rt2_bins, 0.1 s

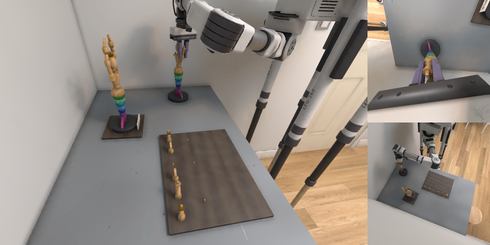R 598 -154 247, 0 -1 -100, 92 39 0, 18. Base. Camera 679 697 495, -9 -79 -60, -100 9 3

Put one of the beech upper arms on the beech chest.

0 128 128 128 128 128 128 184 128 128 128
